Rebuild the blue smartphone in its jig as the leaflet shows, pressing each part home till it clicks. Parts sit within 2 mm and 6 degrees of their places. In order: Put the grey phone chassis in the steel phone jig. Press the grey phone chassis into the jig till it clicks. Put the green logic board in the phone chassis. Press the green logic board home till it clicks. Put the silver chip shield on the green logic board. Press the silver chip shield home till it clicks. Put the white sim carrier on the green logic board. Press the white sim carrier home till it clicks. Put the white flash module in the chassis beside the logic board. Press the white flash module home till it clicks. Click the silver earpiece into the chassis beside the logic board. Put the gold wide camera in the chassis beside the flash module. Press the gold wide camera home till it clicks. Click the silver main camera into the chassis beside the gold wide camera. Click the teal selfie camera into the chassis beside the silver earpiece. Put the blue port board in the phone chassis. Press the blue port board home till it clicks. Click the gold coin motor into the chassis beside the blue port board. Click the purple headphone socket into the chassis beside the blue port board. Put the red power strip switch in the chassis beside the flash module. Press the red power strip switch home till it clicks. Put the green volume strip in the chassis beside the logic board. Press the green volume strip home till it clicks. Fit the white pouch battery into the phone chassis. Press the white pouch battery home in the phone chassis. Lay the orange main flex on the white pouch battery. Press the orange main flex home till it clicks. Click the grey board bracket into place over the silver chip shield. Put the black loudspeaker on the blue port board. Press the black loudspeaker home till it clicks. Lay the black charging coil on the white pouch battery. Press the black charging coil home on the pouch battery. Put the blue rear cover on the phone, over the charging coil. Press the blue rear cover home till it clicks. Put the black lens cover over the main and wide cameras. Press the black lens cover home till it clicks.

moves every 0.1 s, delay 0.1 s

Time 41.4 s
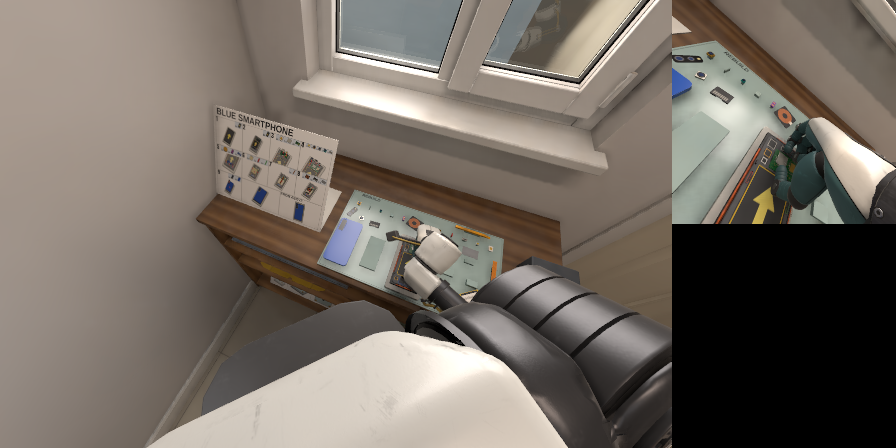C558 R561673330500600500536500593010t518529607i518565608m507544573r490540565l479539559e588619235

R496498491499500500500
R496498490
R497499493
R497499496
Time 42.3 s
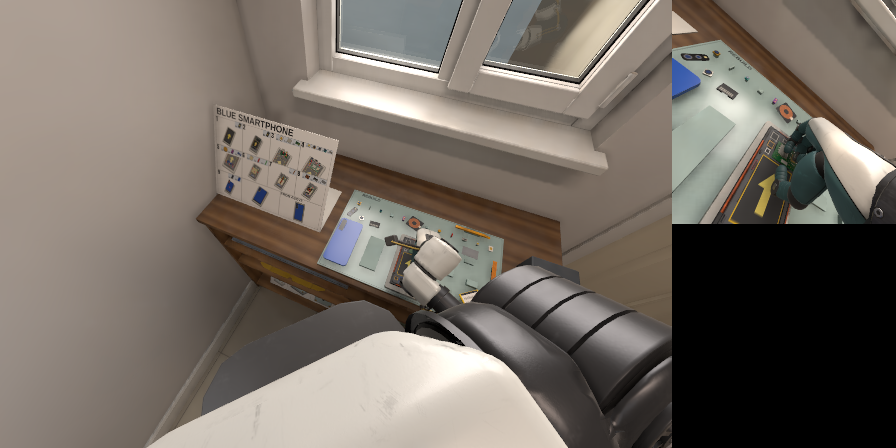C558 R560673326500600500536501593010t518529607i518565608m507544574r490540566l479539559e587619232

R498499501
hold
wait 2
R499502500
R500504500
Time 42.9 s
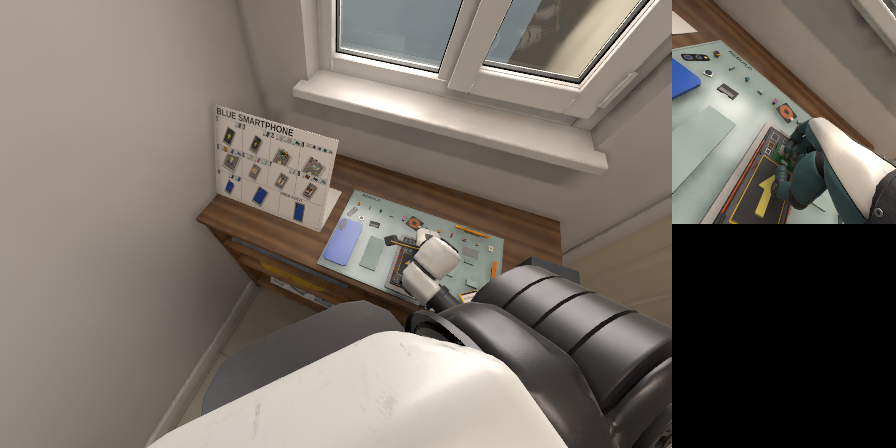C558 R560673327500600500536501593010t518529607i518565608m507544574r490540566l479539559e587620231

R500504500
R499503501
R499503500
R499503500
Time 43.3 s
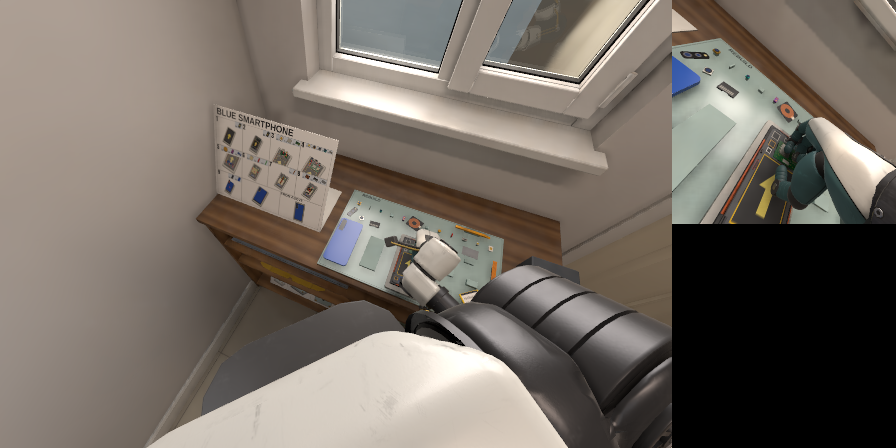C558 R560674327500600500536500593010t518529607i518564607m507544574r490540566l479539559e586620231

hold
hold
R499497500i499501502
R498493500
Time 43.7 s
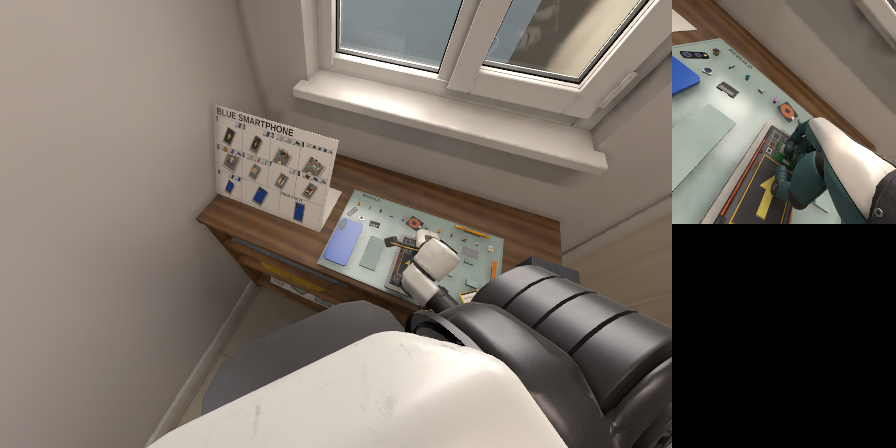C558 R560674327500600500536500593010t518529607i518564607m507544574r490540566l479539559e586620231

R498488500
R498486500
R499490500
Ri500500499
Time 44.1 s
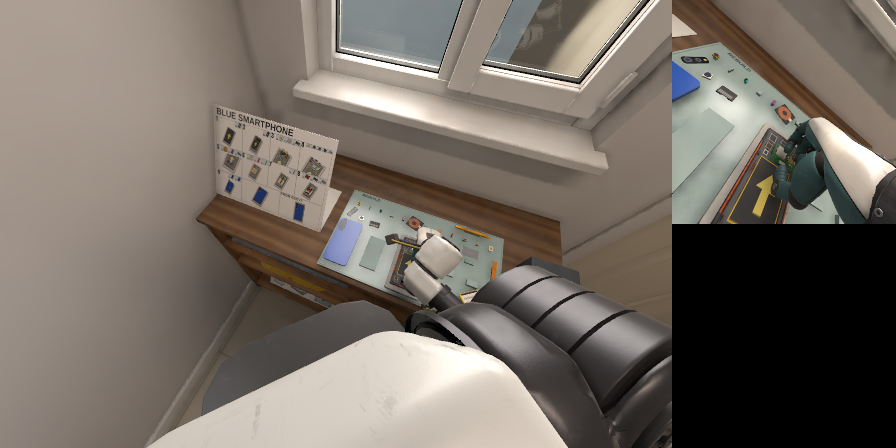C558 R560670327500600500536500593010t518529607i517565608m507544574r490540566l479539559e589618232

hold
hold
B500500496
B501501484
B502502468
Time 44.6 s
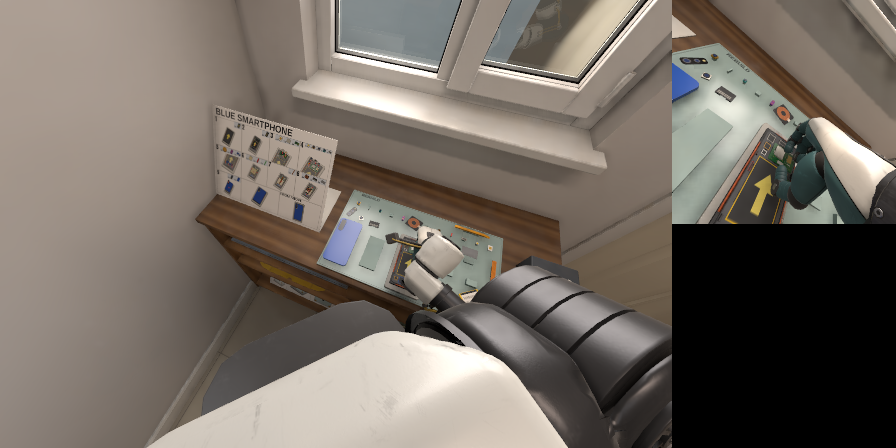C558 R560670327500600499536501593010t518529607i517565608m507544574r490540566l479539559e589618232

B504504451
R498498500 B504504439
B505505431
B505505429
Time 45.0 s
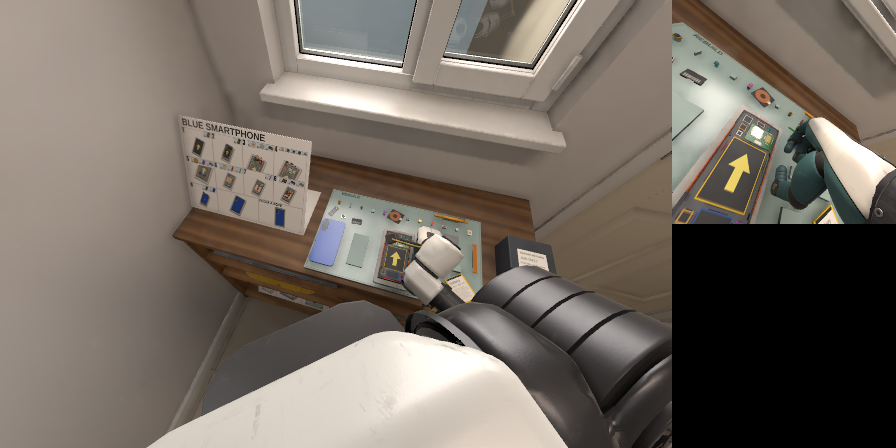C558 R560670327500600500536501593010t518529607i517565608m507544574r490540566l479539559e589618232

B505505432
B504504440
B503503453
B502502469
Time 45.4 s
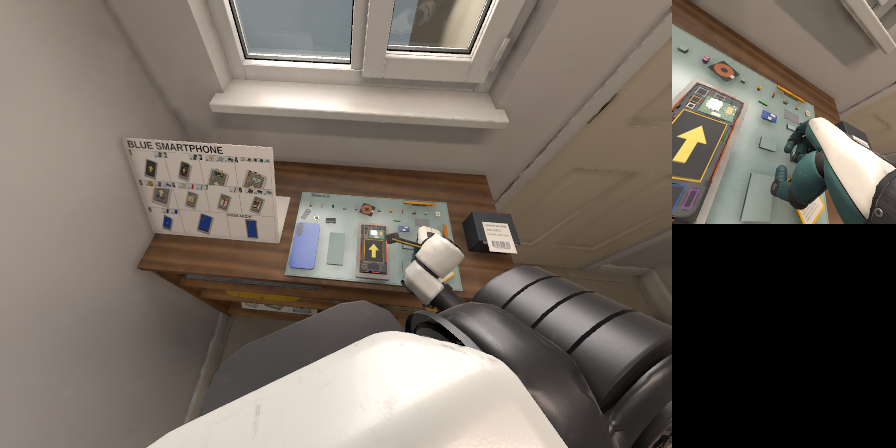C558 R560670327500600500536501593010t518529607i517565608m507544574r490540566l479539559e590618233

B501501486
hold
hold
R502494507 B500500500
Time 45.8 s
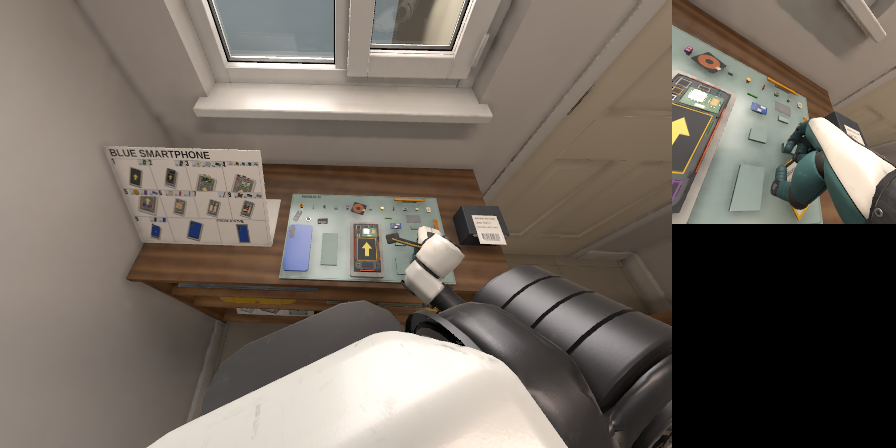C558 R560670327500600500536501593010t518529607i517565608m507544574r490540566l479539559e589618233

R505490516
R512490530500499500500
R517493541500497500500
R521496549500492500500
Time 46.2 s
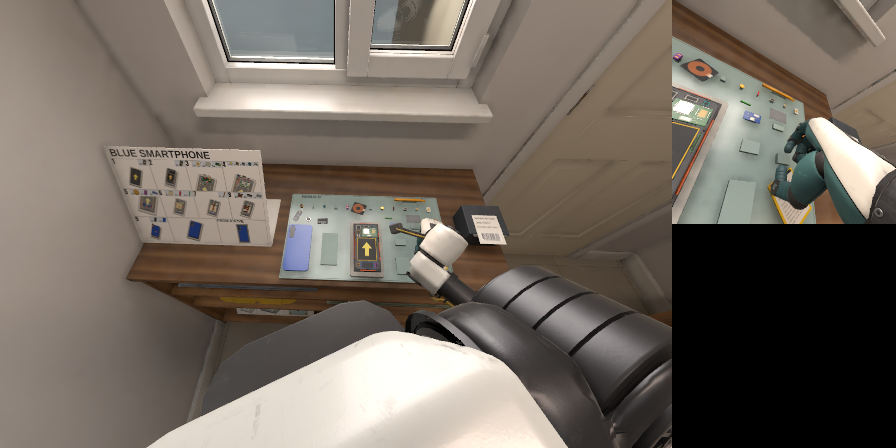C558 R565668336500600500535501594010t518529607i517565608m507544574r490540566l479539559e598612244

R521497550500488500500
R518499543500483500500
R514498534501481500500
R510498526501479500500
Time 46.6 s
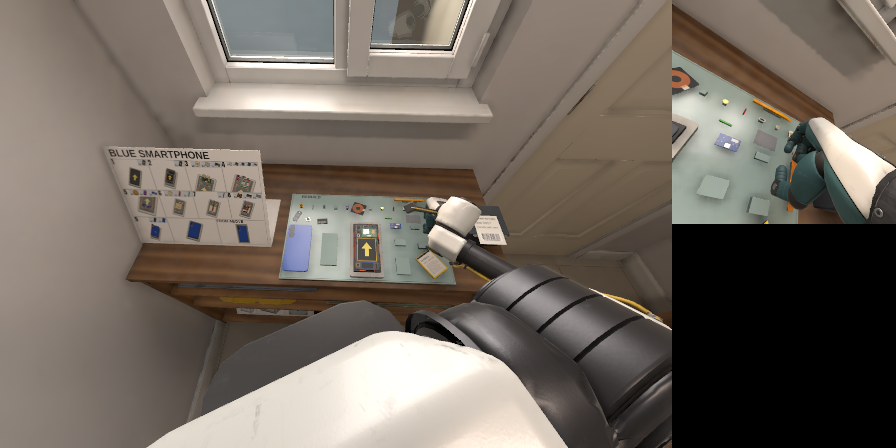C558 R572668352499600499516501599010t518529607i517565608m507544574r490540566l479539559e607601259

R508498521501479500500
R507499518500479500500
R506499515500479500500
R506498514501479500500
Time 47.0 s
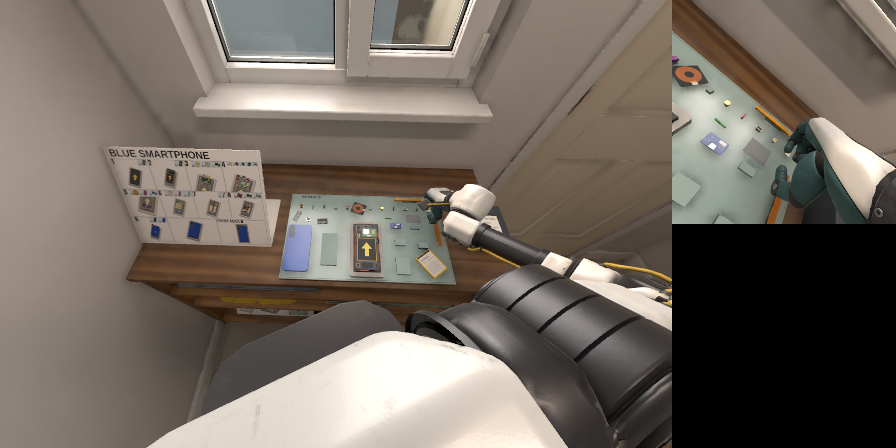C558 R575668360500600499488501599010t518529607i517565608m507544574r490540566l479539559e610593266

R505498513501479500500
R505499512501479500500
R504499511500479500500
R504499510500479500500
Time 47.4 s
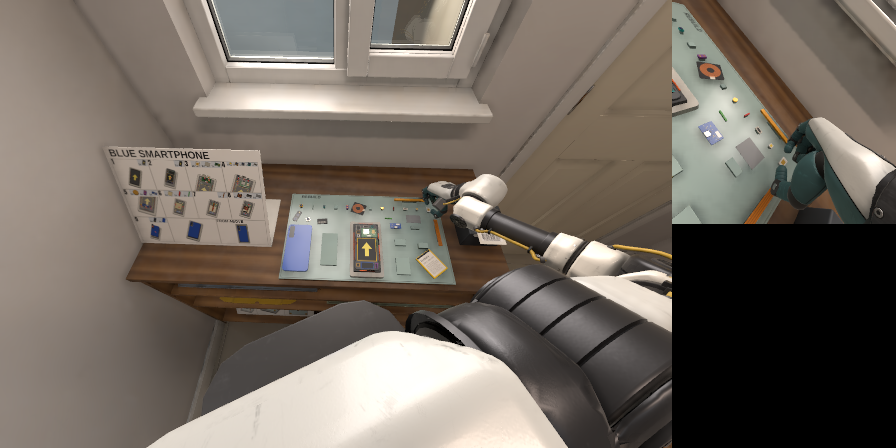C558 R577668364500600500462500592010t518529607i517565608m507544574r490540566l479539559e611590271

R504500509500479500500
R503501508501479500500
R503502508501478500500
R502502507500478500500
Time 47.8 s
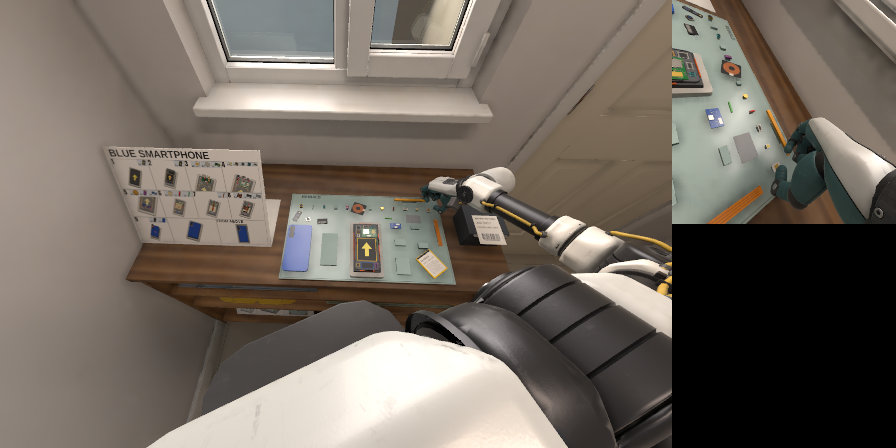C558 R579669368500600500438500579010t518529607i517565608m507544574r490540566l479539559e608591276

R502503507500478500500
R502504506500479500500
R502506507500479500500
R502508506500479500500
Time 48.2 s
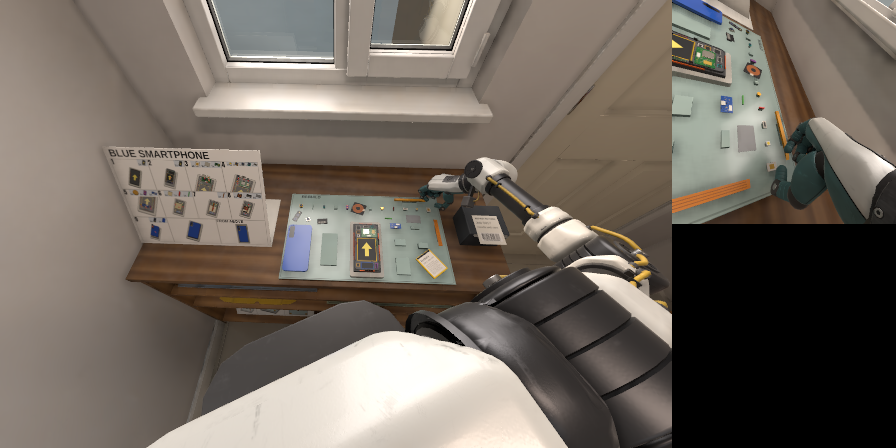C558 R580671371499600500419499558010t518529607i517565608m507544574r490540566l479539559e601598283

R501509505500480500500
R501510504501484499500
R500510503501488499500
R500508501500493499500
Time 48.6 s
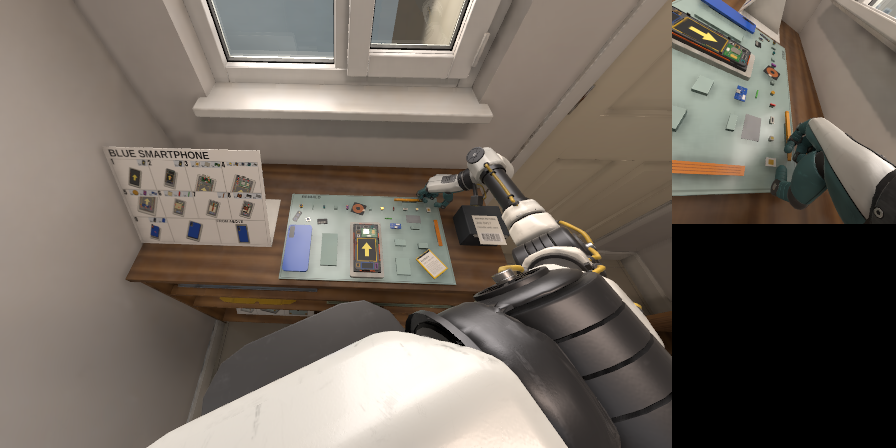C558 R581675373499600501408499539010t518529607i517565608m507544574r490540566l479539559e592604290

R500505499500496500500
R500501499
hold
hold
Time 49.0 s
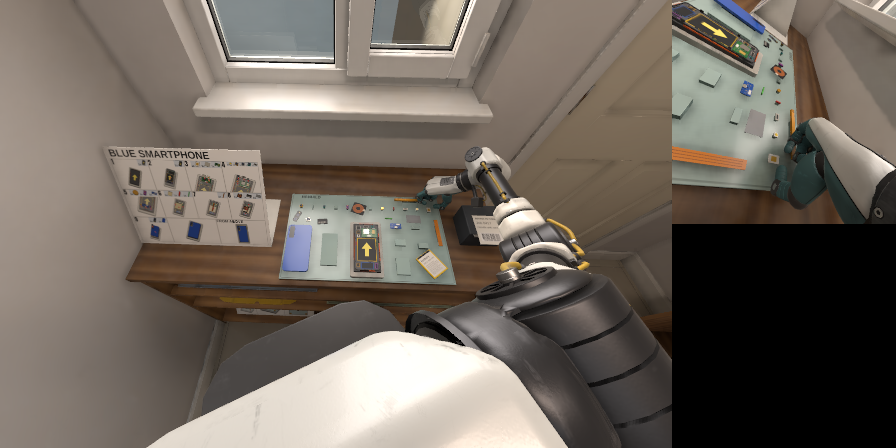C558 R581677373499600500407499536010t518529607i517565608m507544574r490540566l479539559e590605293

hold
hold
hold
R500497497
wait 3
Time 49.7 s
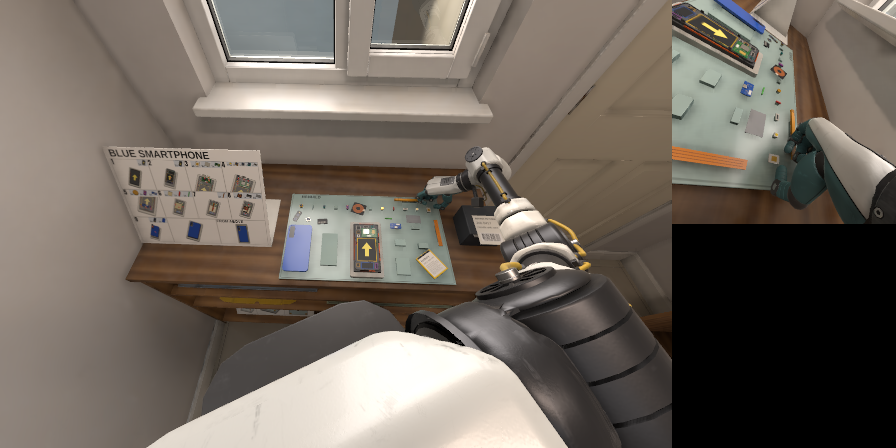C558 R581677373499600500407499536010t518529607i517565608m507544574r490540566l479539559e590604292

R498500495
R497502492
R497504491
R498504494
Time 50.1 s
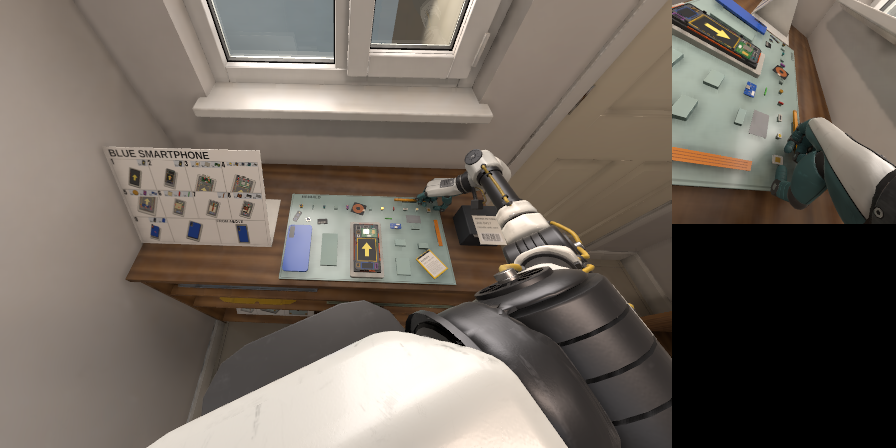C558 R581678371499600500407499536010t518529607i517565608m507544574r490540566l479539559e592605290

R498503497
hold
hold
hold
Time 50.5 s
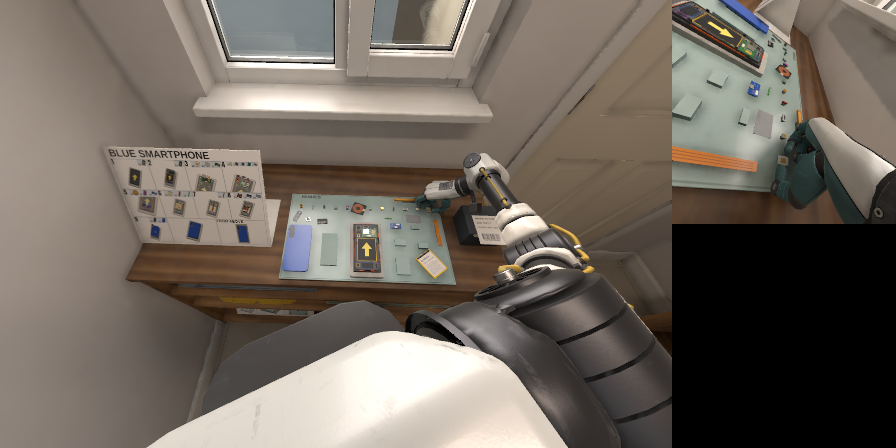C558 R580679370499600500407499536010t518529607i517565608m507544574r490540566l479539559e591605290

Rt500505500i501495500
R499499499
hold
Ri500495500
Rt500501500i500495500
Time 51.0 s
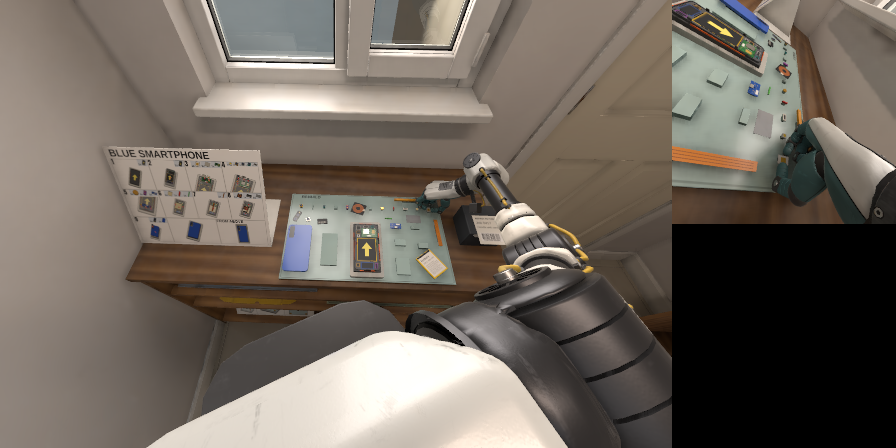C558 R580679370499600500407499536003t518534607i518560608m507544574r490540566l479539559e591606290

Rt500501500i500498500
Rt500499499i500499499r500500499l500500499
Rm500500498r500500497l500500498
Rt500501499i500497499m500500497
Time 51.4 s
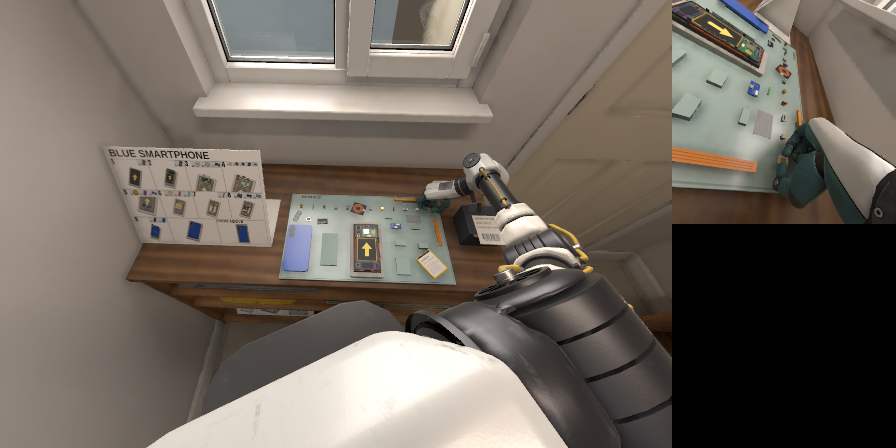C558 R580679370499600500407499536003t517533606i518558608m507544574r490540566l479539559e591606290

Rm500500497r500500497l500500498
R499497499m500500497
R500496499r499501498l500500498
R500494499
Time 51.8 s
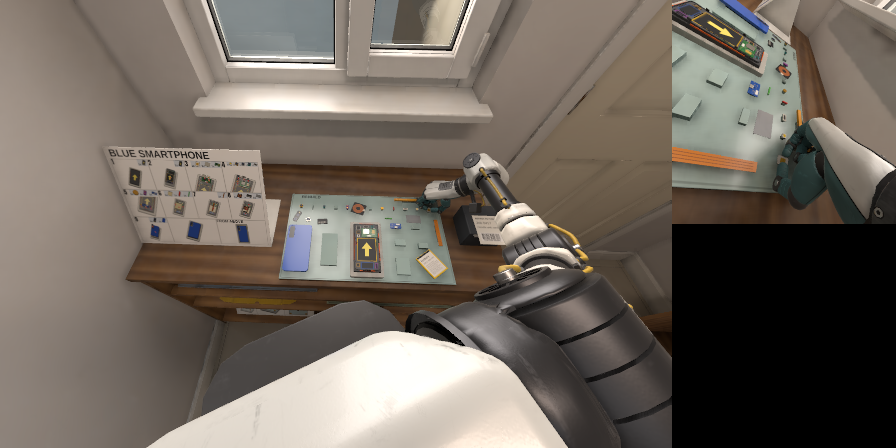C558 R580679370499600500407499536002t517534606i518557608m507544570r491540562l479539557e591605290

R499491499t500502499
R499490498
R499492498
hold
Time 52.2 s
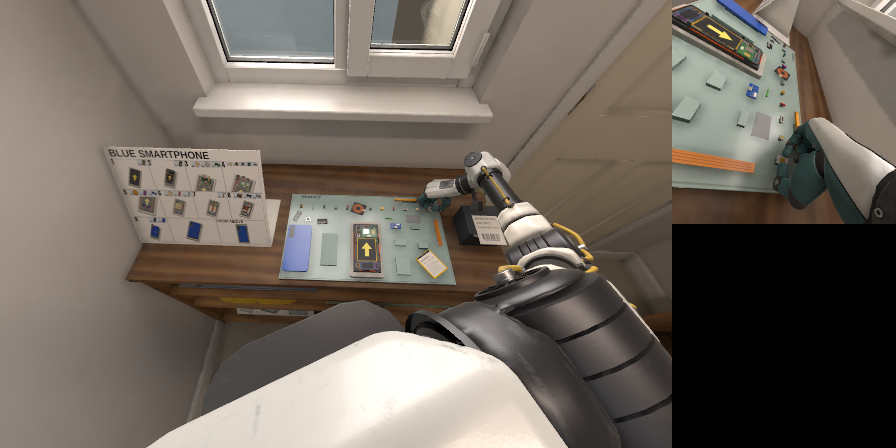C558 R580677370499600501407499536002t518534606i518557608m507544569r490541561l478539556e593604289

R499498499499500500500
hold
hold
R499498499
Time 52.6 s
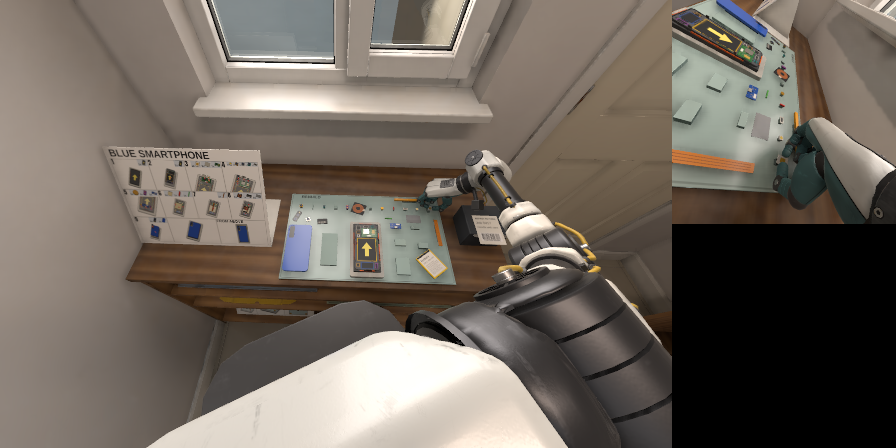C558 R580676370499600500407499536002t518534606i518557608m507544569r490541561l478539556e593604289

R497494498
R494487497
R486482492501498499500
R473482486501497500500
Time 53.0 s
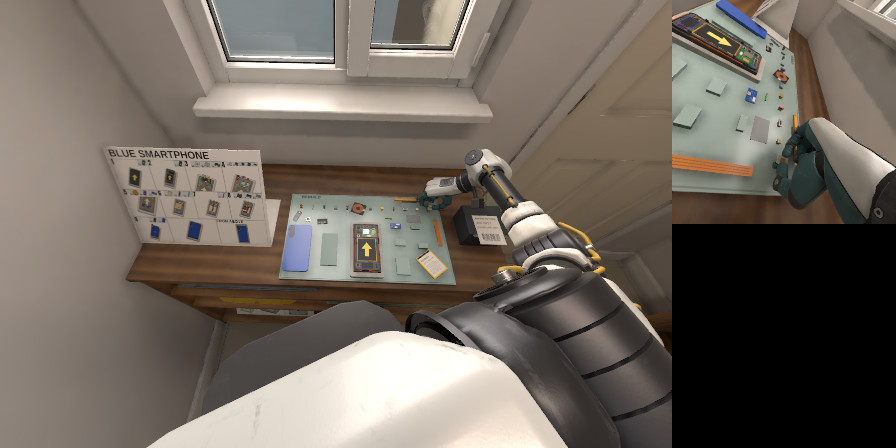C558 R578673369500600500407500536002t518534606i518557608m507544569r490541561l478539556e596602287

R461487479500495500500
R453492476500495500500
R450497475500494500500
R449499475500494501500
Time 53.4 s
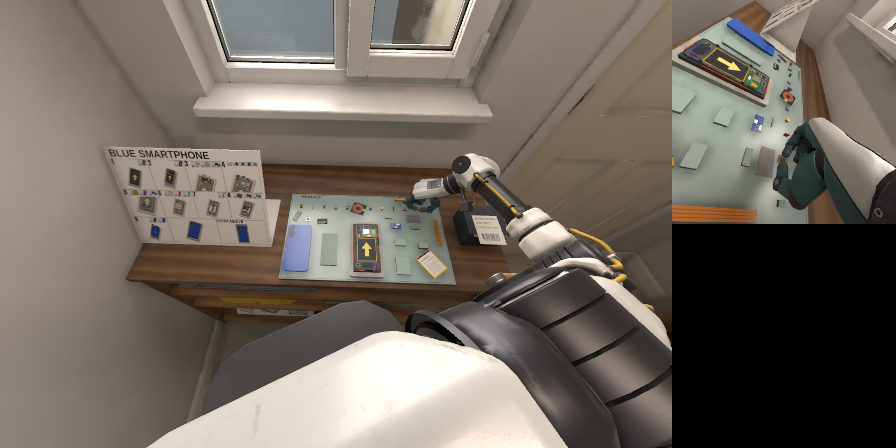C558 R562670361500600500404500529002t518534606i518557608m507544569r490541561l478539556e599603280

R450499475500494501500
R450498475500495500500
R450499475500495500500
R452500477500495500500
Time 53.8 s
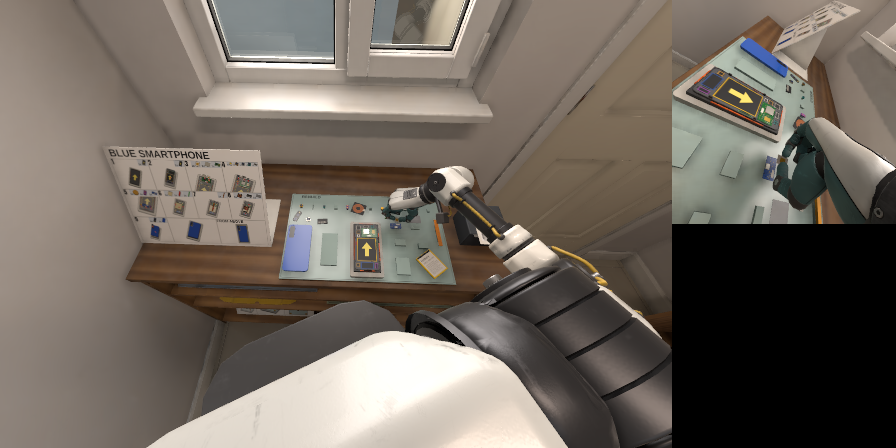C558 R544670352500600500403500522002t518534606i518557608m507544569r490541561l478539556e595611275

R458503480500495500500
R467505484500496500500
R479506489
R490505495
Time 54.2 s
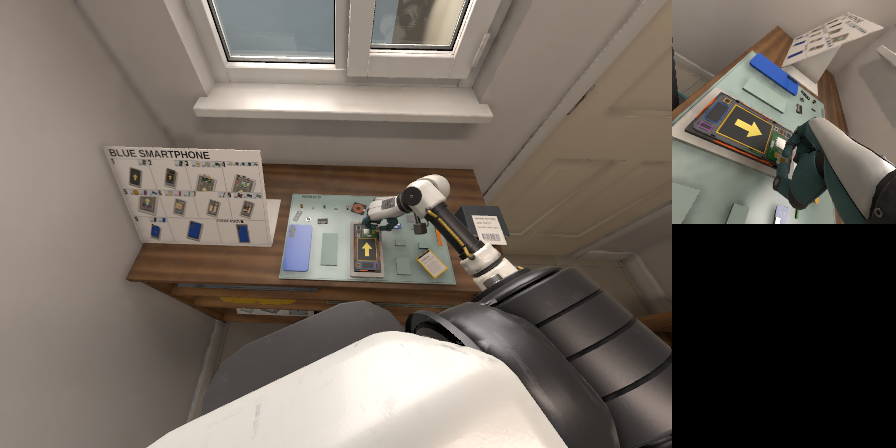C558 R531672346500600500402500517002t518534606i518557608m507544569r490541561l478539556e585621271

R496503498500499500500
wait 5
R499499500
hold
hold
R499500501500501500500
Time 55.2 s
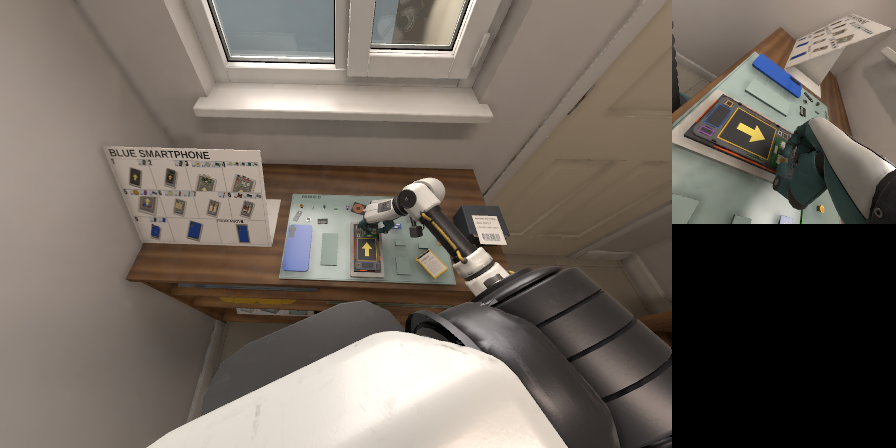C558 R530673345500600500401500516002t518534606i518557608m507544569r490541561l478539556e583622270

R499501503
hold
R499501501
hold
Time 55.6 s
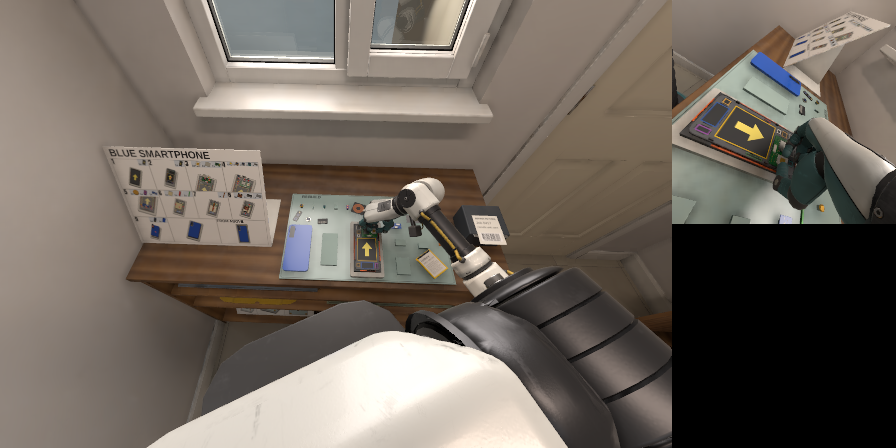C558 R530674346499600500402499517002t518534606i518557608m507544569r490541561l478539556e583622270

hold
R499500500
R499500500499500500500
hold
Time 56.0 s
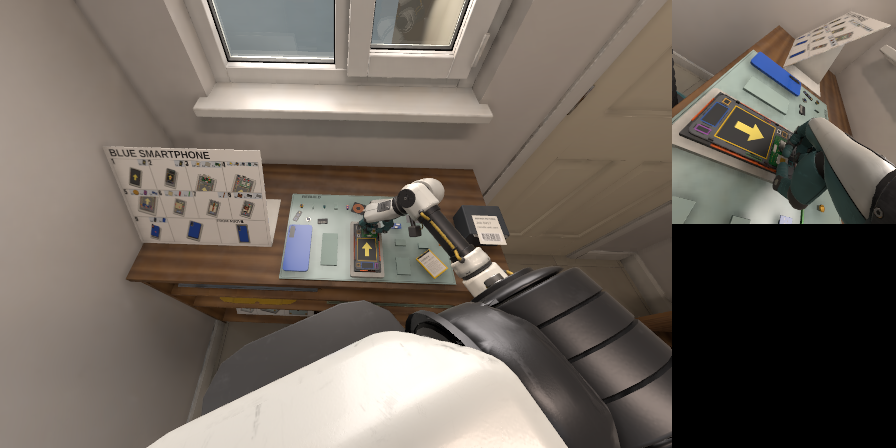C558 R530674346499600500402499517002t518534606i519557607m507544569r490541561l478539556e582623271

hold
hold
Rt500501500i500499500
Rt500499500i500501500
Rt500496500i500504500
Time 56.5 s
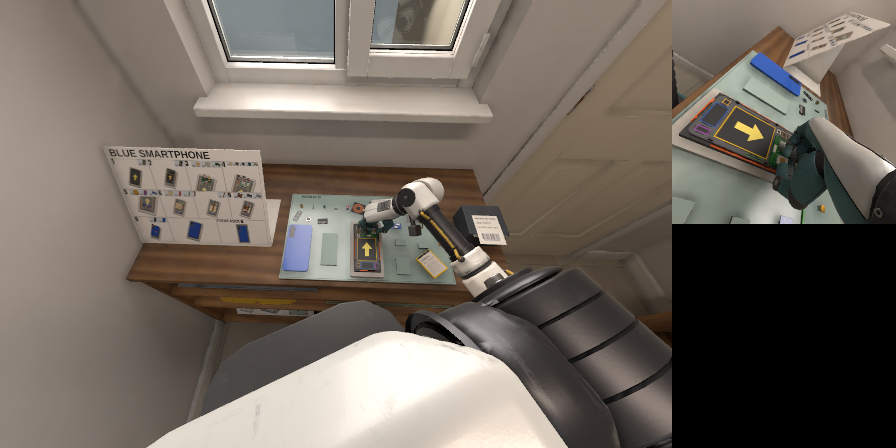C558 R530674346499600500402499517002t518534607i519557607m507544569r490541561l478539556e582623271

hold
Rt500498500
Rt500501500i499502501
R500499499t500501500
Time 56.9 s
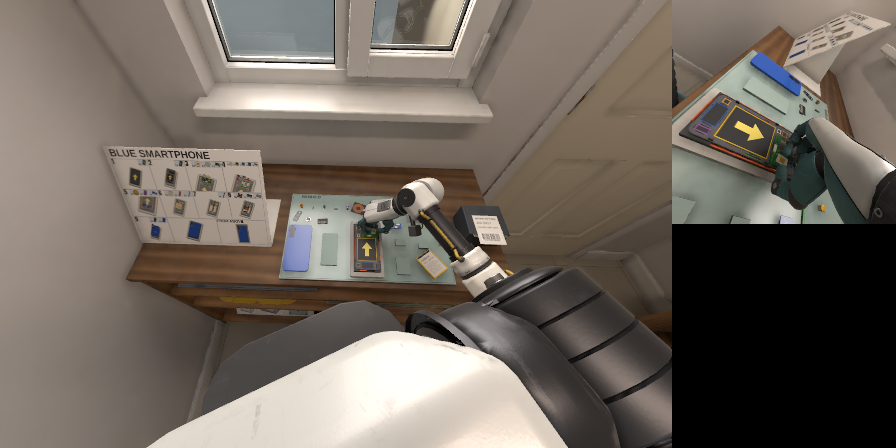C558 R530674346499600499402499517006t518530606i519560607m507544569r490541561l478539556e582623271

hold
R500497499
R501496499
R504495499
